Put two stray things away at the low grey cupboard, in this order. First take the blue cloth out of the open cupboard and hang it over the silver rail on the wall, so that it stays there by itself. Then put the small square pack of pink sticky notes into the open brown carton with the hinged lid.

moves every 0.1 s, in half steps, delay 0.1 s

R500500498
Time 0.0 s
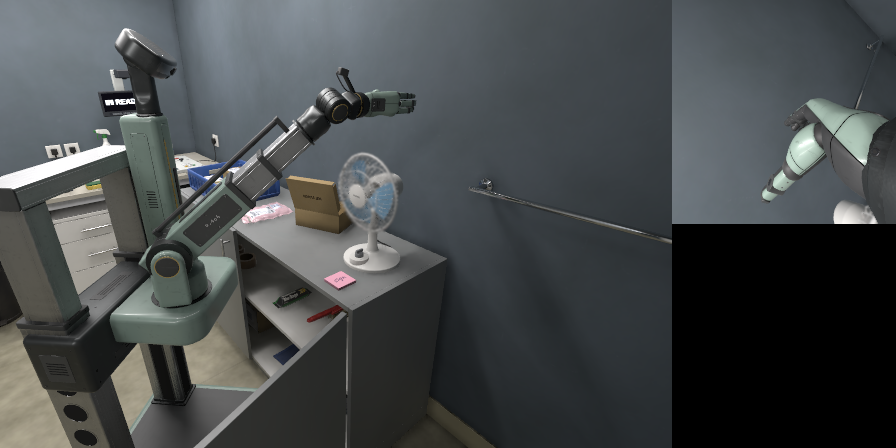C524 R541521528534502594594503466096t515488623i521606624m504606625r487607622e479538485

R490504508494498502500t500503501i500497501m500496500r500496500
R473514525482496503500t500507501i500493501m500493500r500493500
R452524546470494507500t500510501i500490501m500490500r500490500
R435534565460492508500t500506500i500495500m500495500r500495500
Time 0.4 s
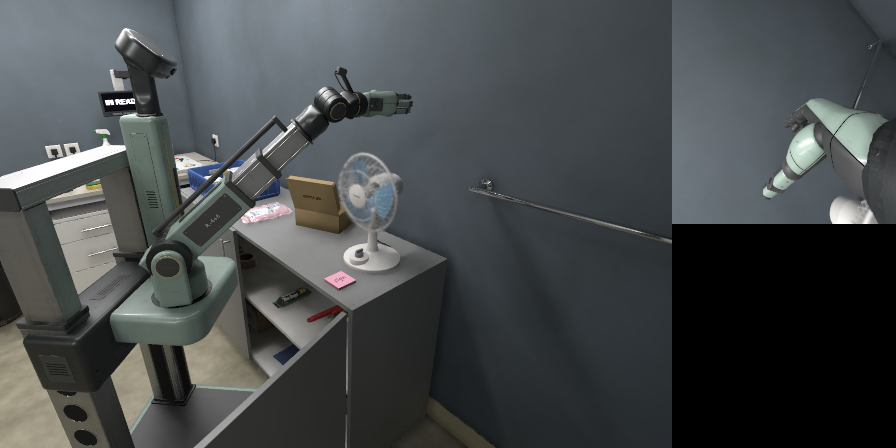C524 R538523531532510594595502468089t515495624i521598626m504600625r488600622e477537488

R421540577454490508500t500504500i500496500m500495500r500495500
R412544582450488510500t500505501m500498500
R406548584450486510500t500512501i500493501m500496500
R404548584450486510500t500501500i500500499m500499500
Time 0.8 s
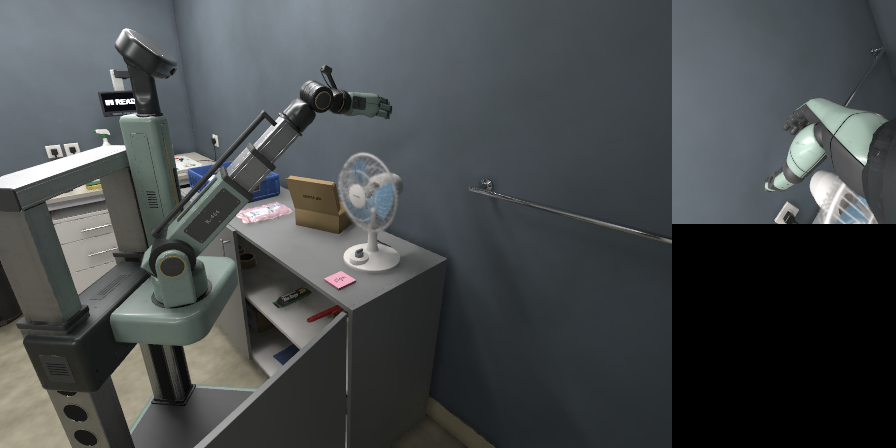C524 R524531544526536590596499473077t515502625i521593626m504595625r488595622e467534498

R400552584452486510500t500504500i500498500m500498500
R395552580453486512500t500494499i500503499m500501500
R391556576455486512500
R385560569459486514500m500501500
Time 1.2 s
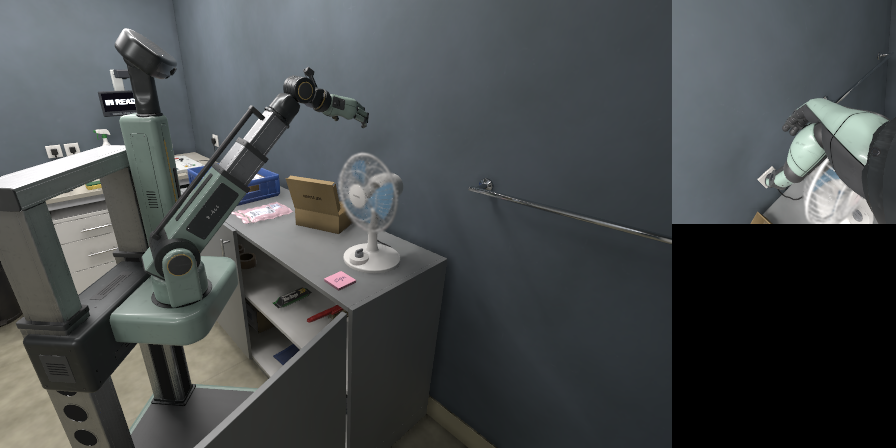C524 R507541558516560578598499481078t515501624i521594625m504594625r488595622e456532512

R383564563461486514500
R380568557465486515500
R378572551467486517500
R376576543469488517500
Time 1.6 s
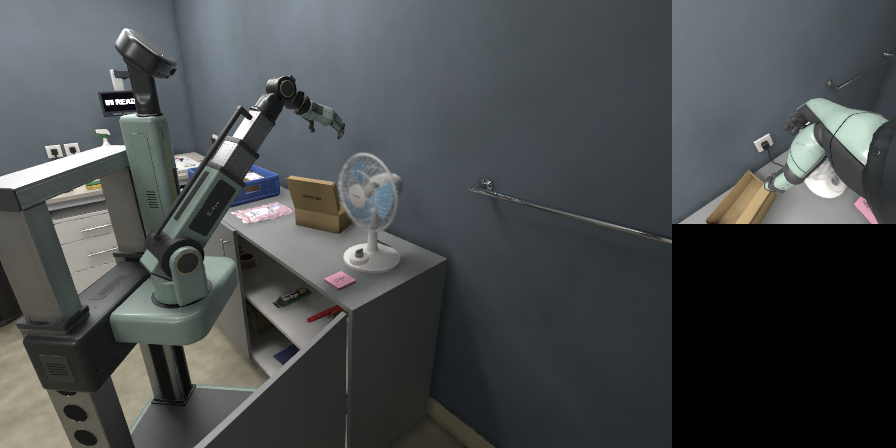C524 R486553568506576565599503487080t515500624i521594625m504595625r488595622e444534523

R376578535473488519500
R375580529475488519500
R375584523477488521500
R375588517479490521500
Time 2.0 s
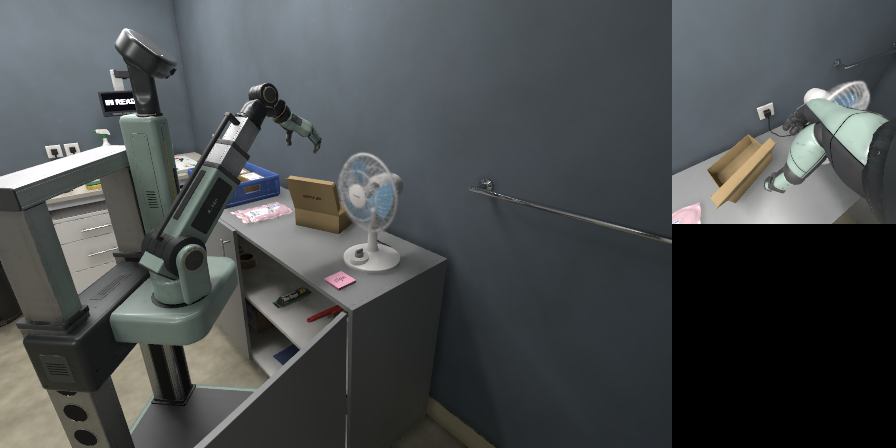C524 R465567573494585553599512492080t515500624i521594625m504595625r488595622e431540530

R377590511481490521500
R378590505483492521500
R378592503483492523500
R378594499483492523500
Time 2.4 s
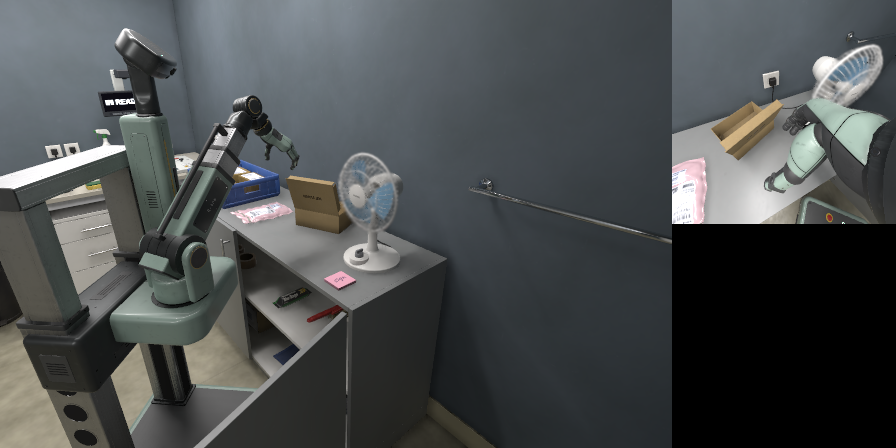C524 R444582575482588543597523495080t515500624i521594625m504595625r488595622e419549534

R378594497485492525500
R380594495485492525500
R378592495487492525500
R378592493485492525500
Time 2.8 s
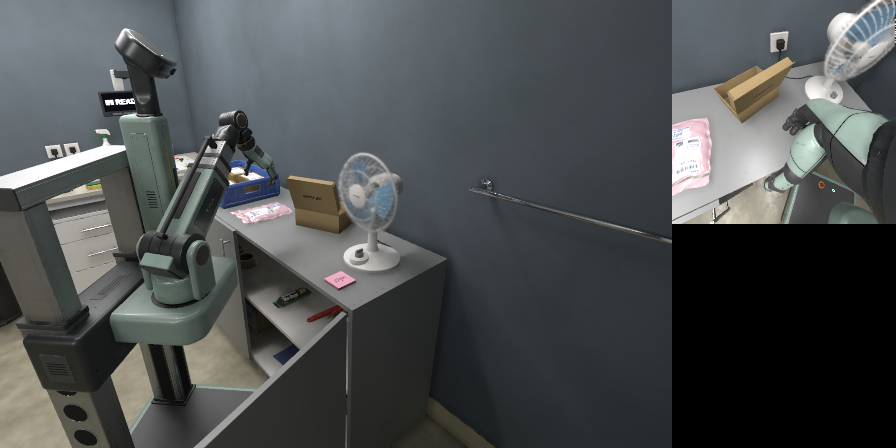C524 R424598575468588535594535496080t515500624i521594625m504595625r488595622e408559535

R380590493485492525500
R384588491485492525500
R392580492487494523500
R402572490487494523500
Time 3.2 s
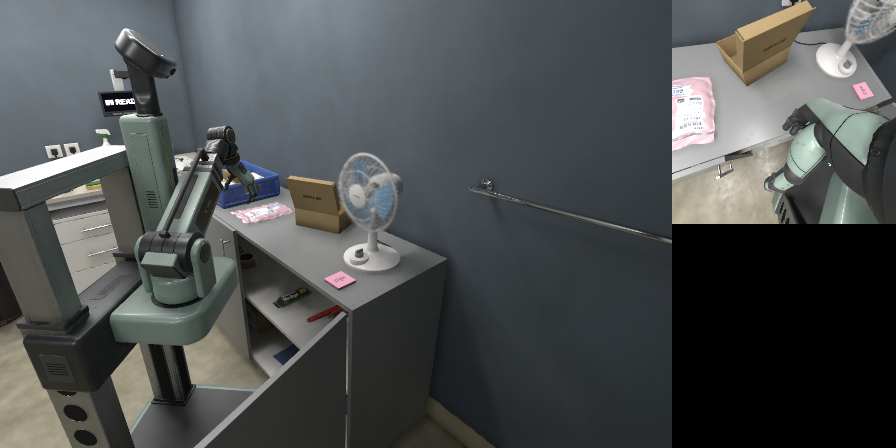C524 R403612574455586526588547497080t515500624i521594625m504595625r488595622e398570536

R416560491489496520500
R432548493489496516500
R452532494494498512500
R474516497
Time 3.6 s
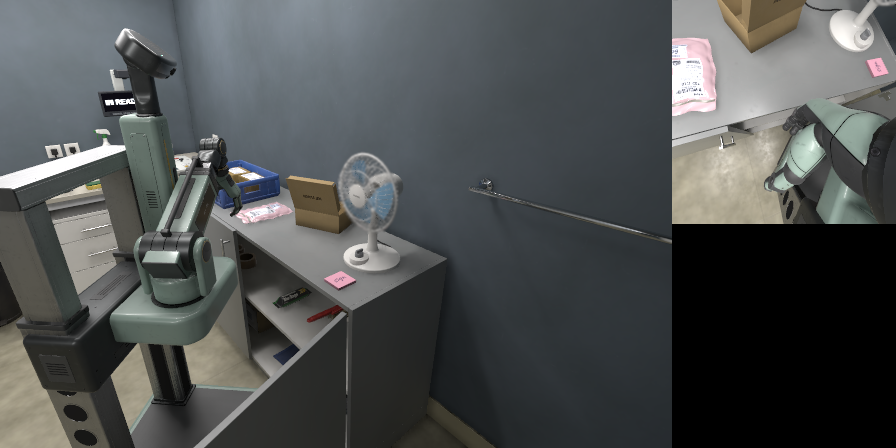C524 R390621572447583520584555495080t515500624i521594625m504595625r488595622e393576538

hold
R500500498
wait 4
R504496498
R504496496
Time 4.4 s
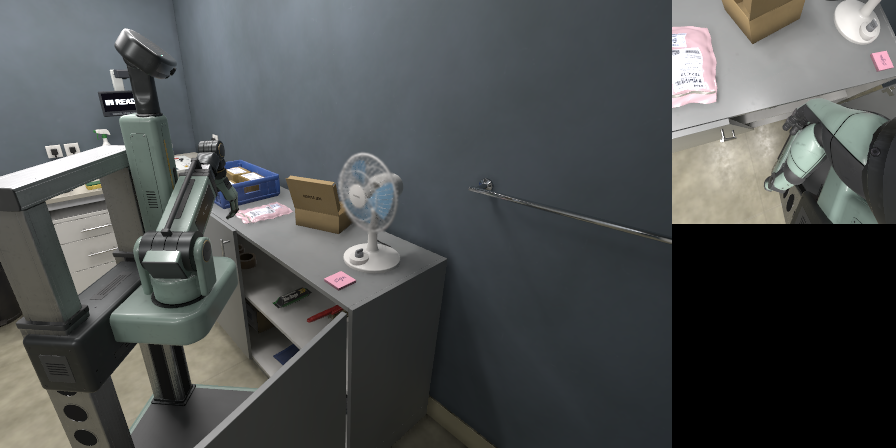C524 R389622572446582520583556495080t515500624i521594625m504595625r488595622e392577538

hold
hold
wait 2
R502504498
R502512498e502516502
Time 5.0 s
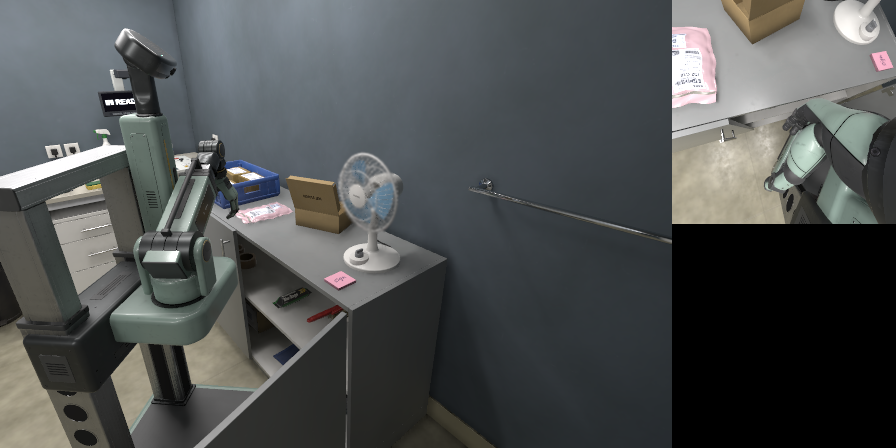C524 R389622572446582520583556495080t515500624i521594625m504595625r488595622e393577537

R502524498e500526500
R502536498e500540502
R502548498e502550500
R502560498e500560500
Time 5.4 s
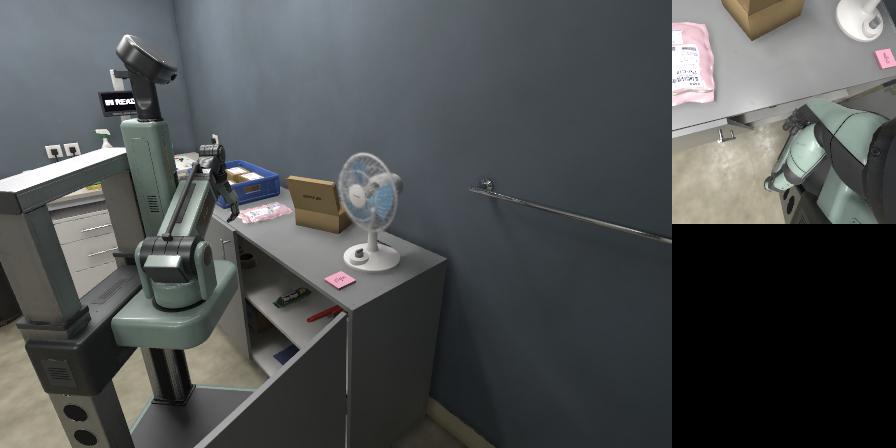C524 R389628572446582520583556495080t515500624i521594625m504595625r488595622e393583537

R502558498e500558498
R502556498e500558500
R502556498e500558500
R502560498e500562500
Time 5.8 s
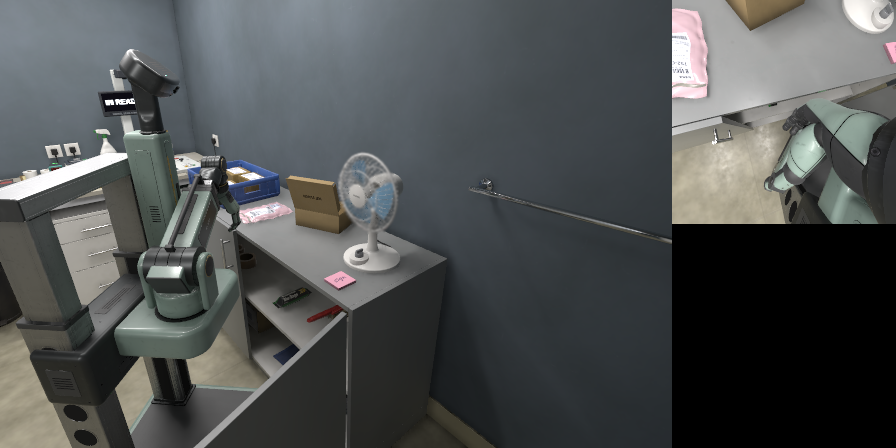C524 R389638572446582520583556495080t515500624i521594625m504595625r488595622e393592537

R502558498e500560500
R502558498e500560500
R502556498e500558500
R502558498e500560500
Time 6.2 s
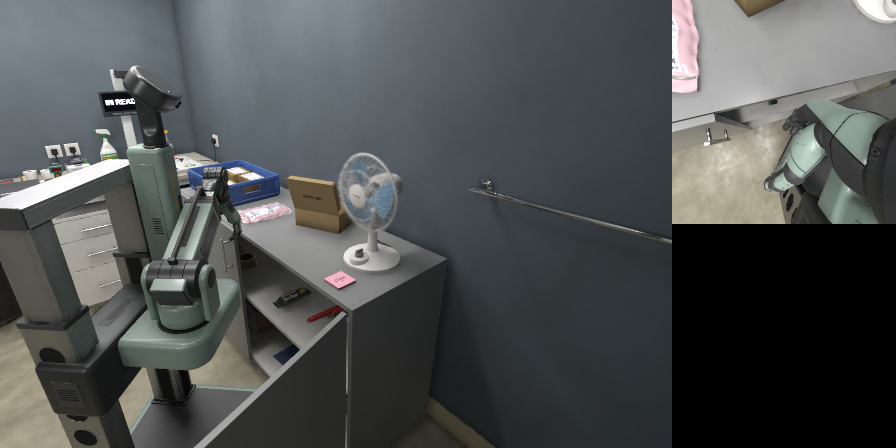C524 R389648572446582520583556495080t515500624i521594625m504595625r488595622e393602537

R502558498e502560500
R502554498e500556500
R502550498e500552500
R502546498e500550500
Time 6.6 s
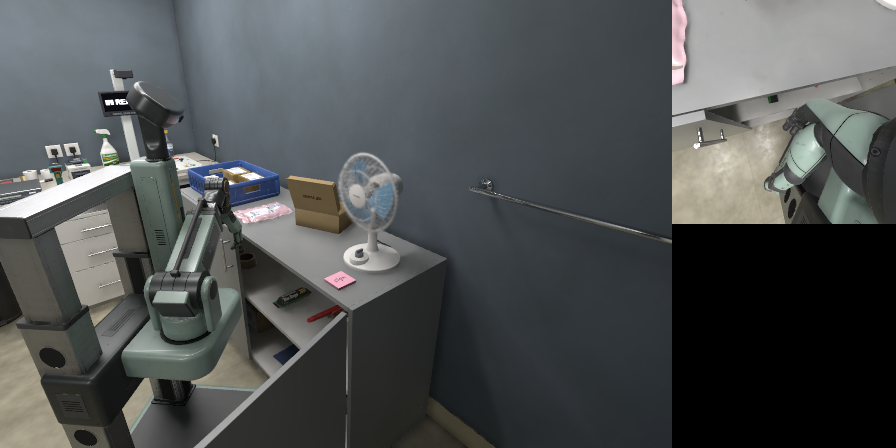C524 R389657572446582520583556495080t515500624i521594625m504595625r488595622e393612537

R502552498e500554500
R502554498e500556500
R502554498e500556500
R502552498e500554500
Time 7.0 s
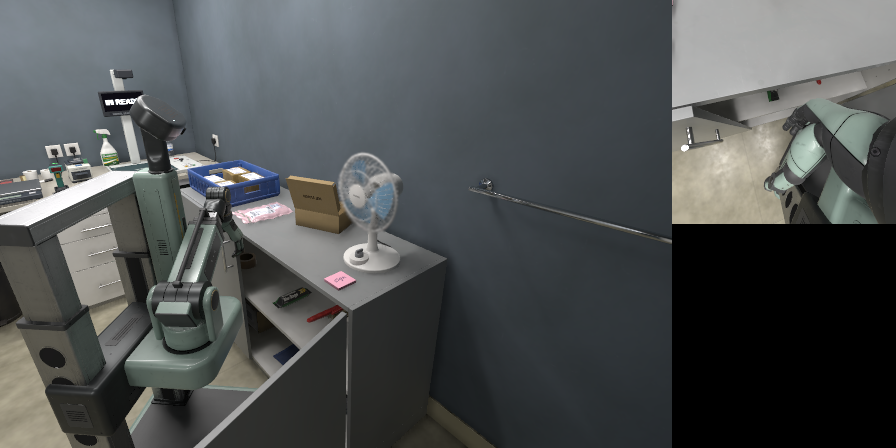C524 R389666572446582520583556495080t515500624i521594625m504595625r488595622e393621537

R502552498e500554500
R500550498e500552500
R500548498e500550500
R500544498e500548502
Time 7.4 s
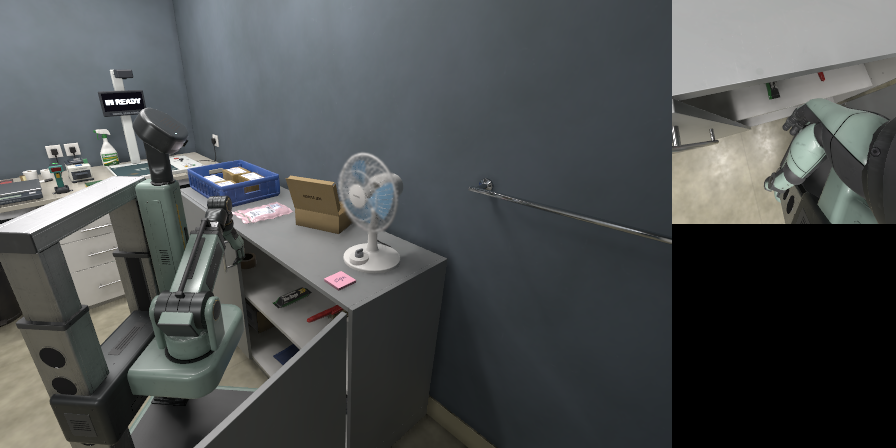C524 R389674572446582520583556495080t515500624i521594625m504595625r488595622e393629537

R502544498e500548502
R502540498e500544500
R502532498e500538502
R502520498
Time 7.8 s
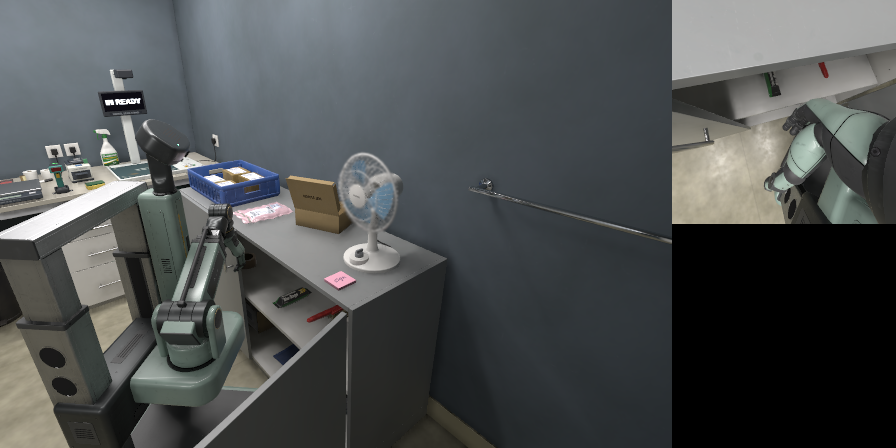C524 R389681572446582520583556495080t515500624i521594625m504595625r488595622e393636537

hold
hold
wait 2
R502504500
R502512500e500514502
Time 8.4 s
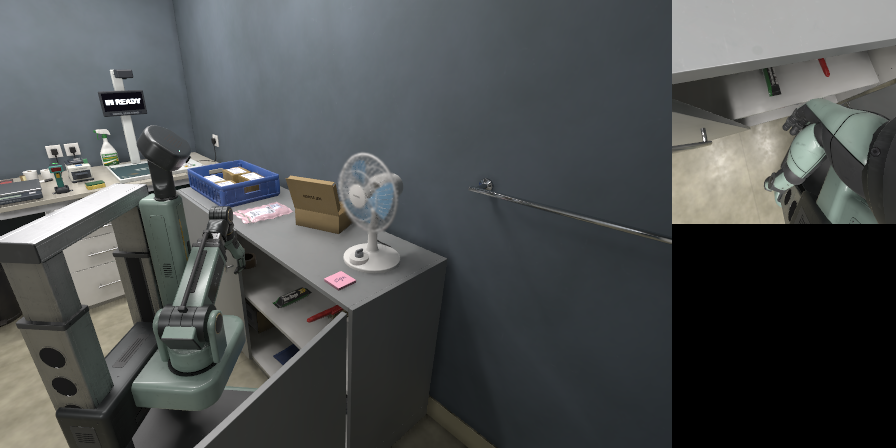C524 R389683572446582520583556495080t515500624i521594625m504595625r488595622e393638537

R502524498e500526500
R500536498e500538500
R500546498e500548500
R500558498e498558500
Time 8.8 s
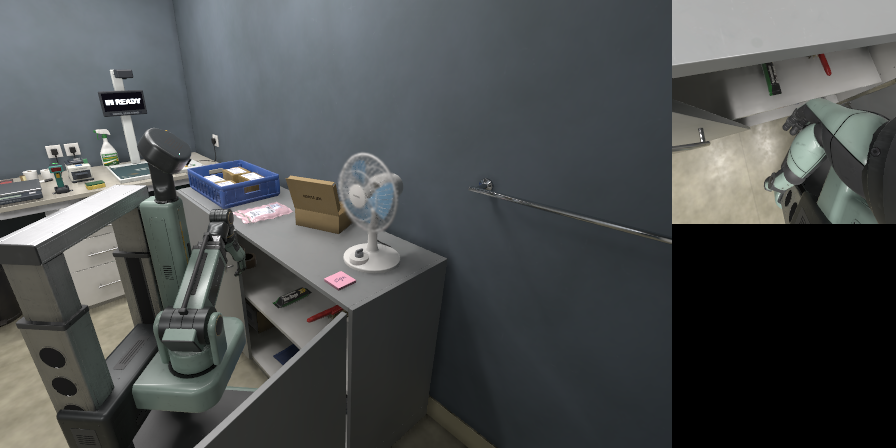C524 R389687572446582520583556495080t515500624i521594625m504595625r488595622e393643537

R502552498e502554500
R502550498e500552500
R502548498e500550500
R502548498e500550500
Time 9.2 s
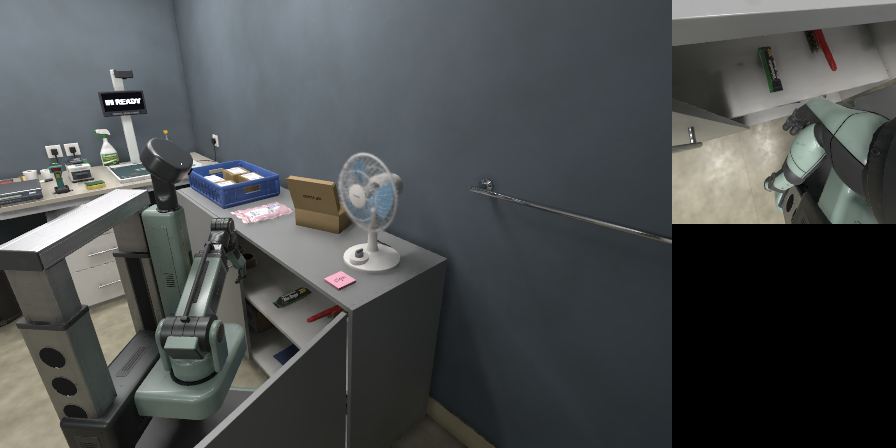C524 R389696572446582520583556495080t515500624i521594625m504595625r488595622e393652537

R502546498e500548500
R502544498e500548502
R502544500e500548502
R500550500e500552502
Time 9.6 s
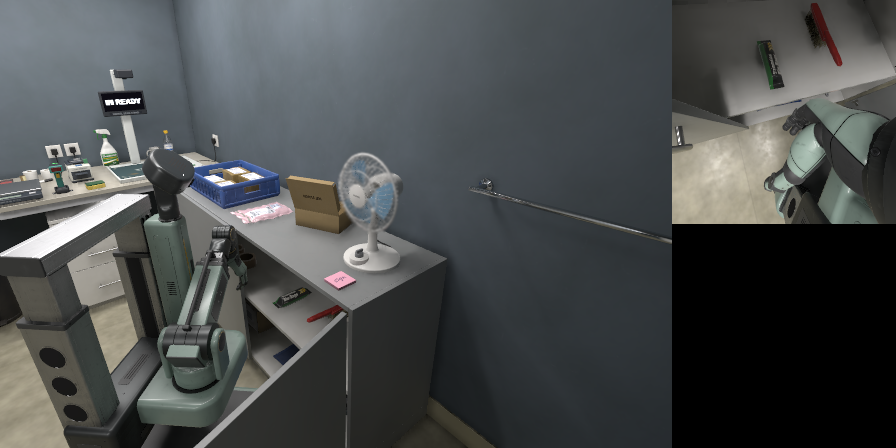C524 R389704572446582520583556495080t515500624i521594625m504595625r488595622e393660537

R500548498e498550500
R500544498e498548500
R502548498e500552500
R502554498e500558502
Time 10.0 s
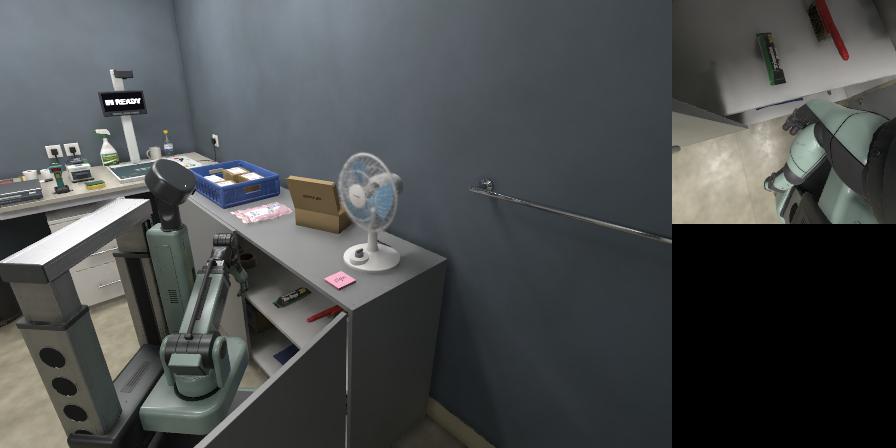C524 R389712572446582520583556495080t515500624i521594625m504595625r488595622e392668537

R502556498e500558500
R502552498e500554500
R502548500e500550502
R500542500e502544500
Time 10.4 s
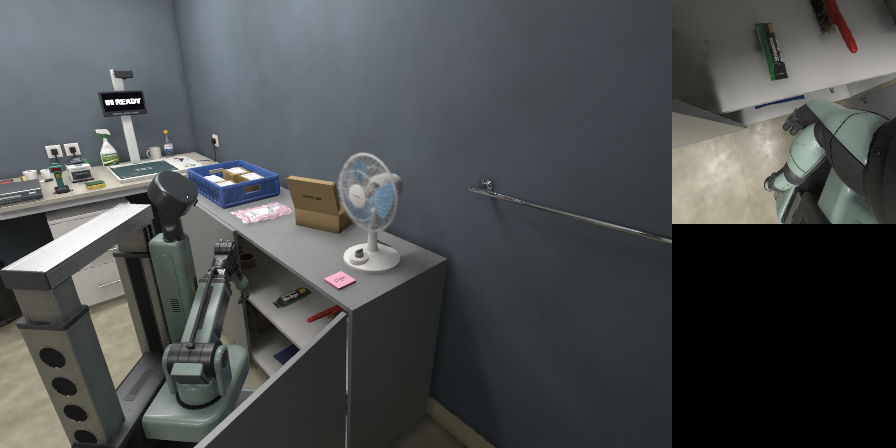C524 R389721572446582520583556495080t515500624i521594625m504595625r488595622e393677537

R500546500e500550502
R500552498e498554500
R502550498e500552500
R502544498e500546500
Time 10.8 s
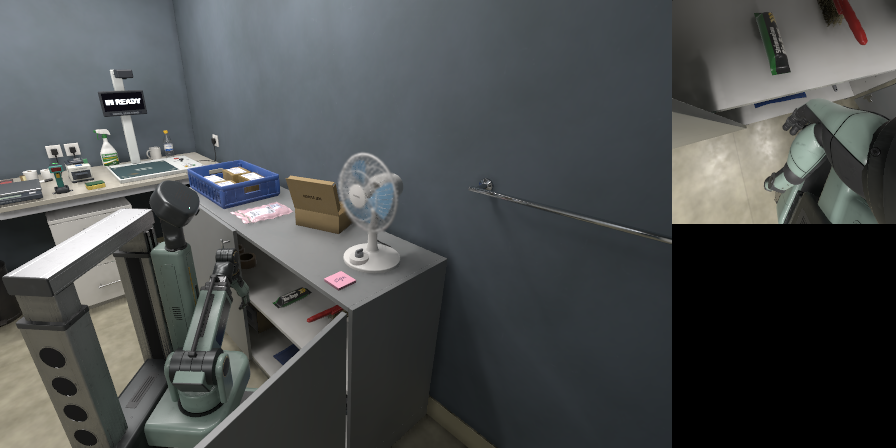C524 R389729572446582520583556495080t515500624i521594625m504595625r488595622e393685537

R502538498e500542500
R500544498e500548502
R500544498e500546500
R500538500e502540500
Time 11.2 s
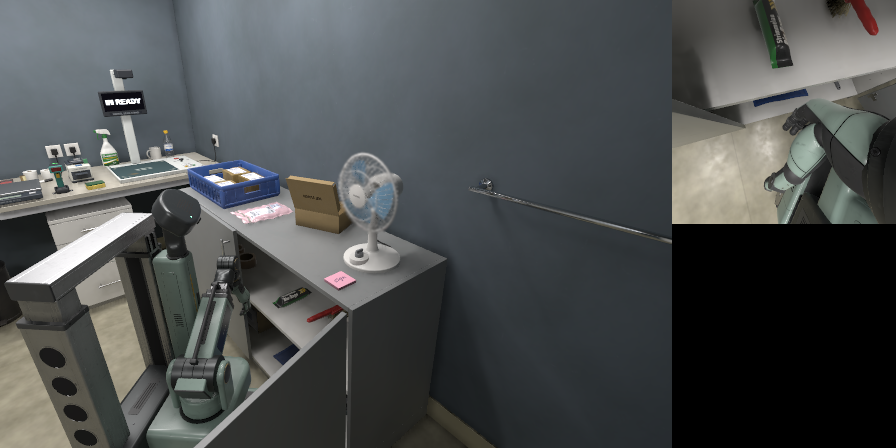C524 R389736572446582520583556495080t515500624i521594625m504595625r488595622e393692537

R502534500e500538502
R502530500e500536504
R502524498e500528500
hold
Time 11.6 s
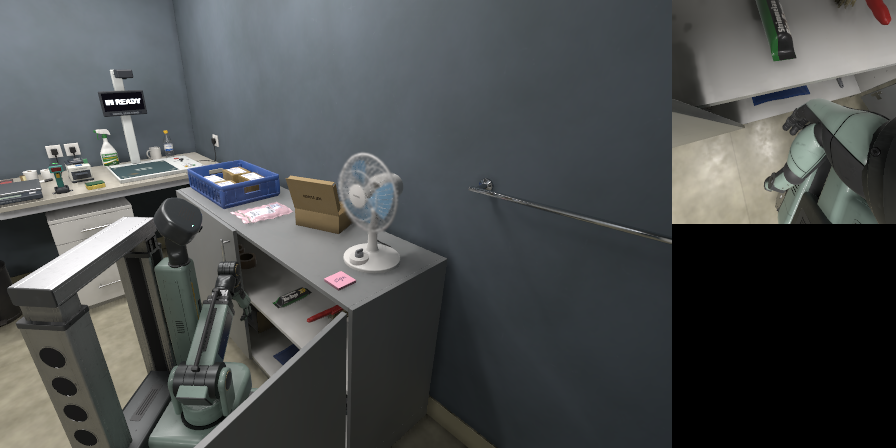C524 R389742572446582520583556495080t515500624i521594625m504595625r488595622e393698538

hold
hold
hold
R498530504496498502500
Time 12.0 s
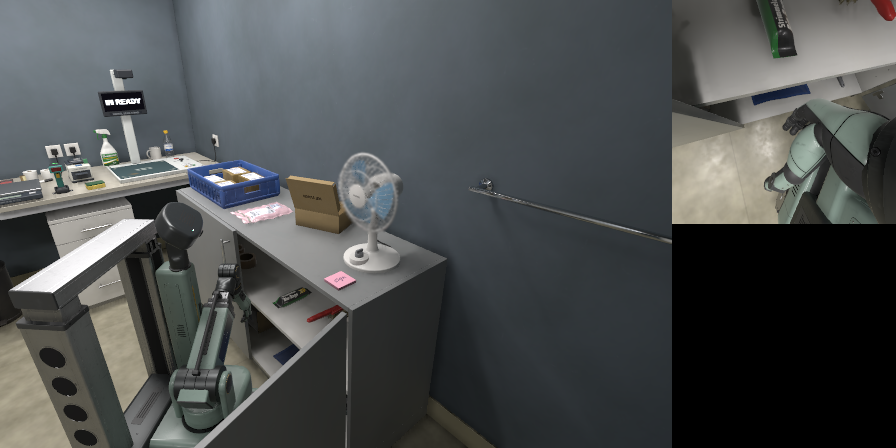C524 R390743572446582520583556495080t515500624i521594625m504595625r488595622e393699537

R496562506492494502500
R496600510488492501500
R496622510486490501500
R500638510486490499500
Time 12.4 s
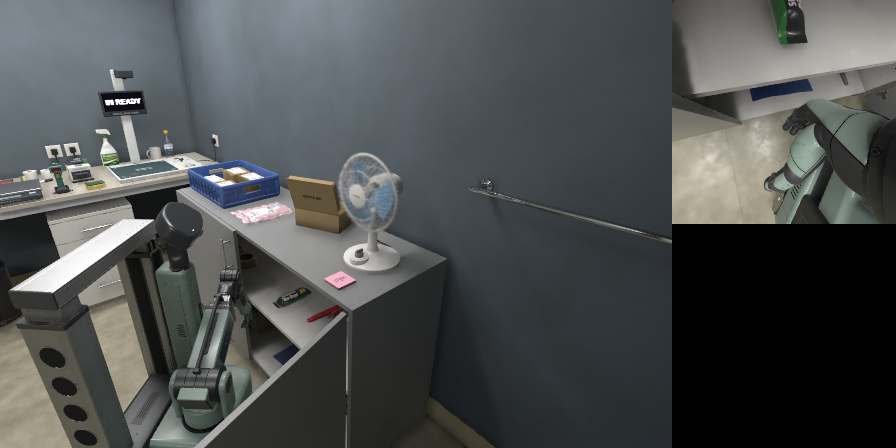C524 R389757573444582513582557495080t515499624i521594625m504595625r488595622e393708541

R504646508488490498500
R510650508494490494500
R516650509498490490500
R524648509503492486500
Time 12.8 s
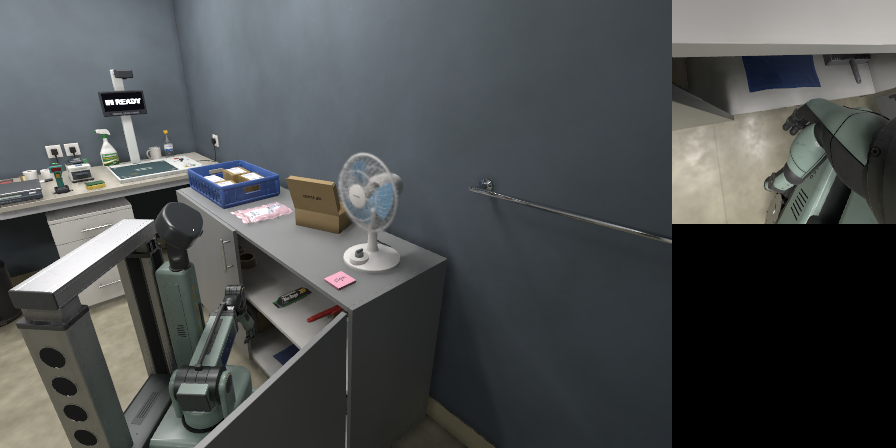C524 R390781575446584505584555497080t515499624i521594625m504595625r488595622e393727544

R532646509505494482500
R544640510509500476500
R554634512511504470500
R568618513513514465500
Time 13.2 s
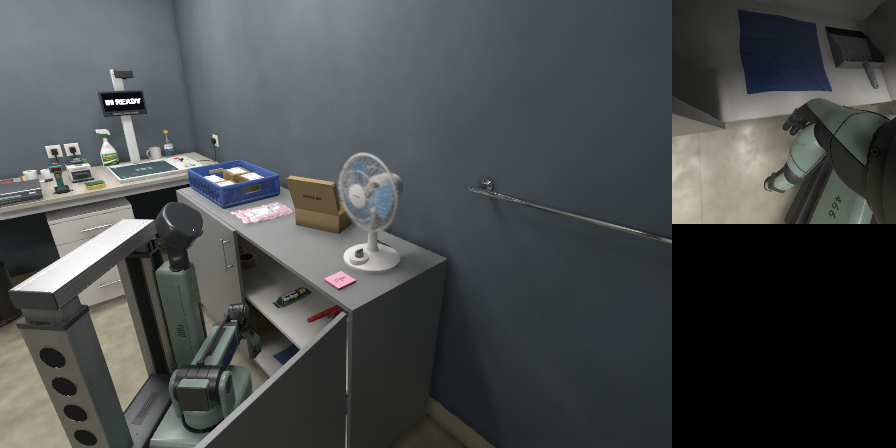C524 R396806577455589507589545500080t515499624i521594625m504595625r488595622e393745544

R581604515514520463500
R593586520512528460500
R601574530508532460500
R604564544499534464500
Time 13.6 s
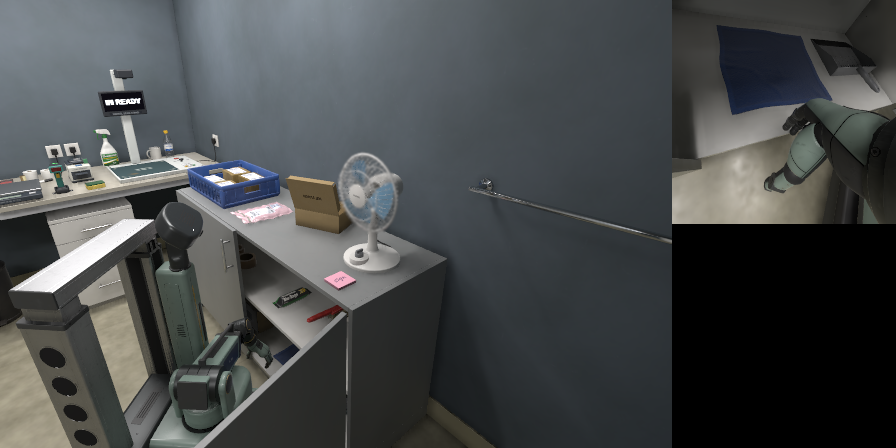C524 R411822580476596517596526490080t515499624i521595625m504595625r488595622e394759546

R604558556489534468500
R599554564481534475500
R593548566475532481500
R579540563475528487500
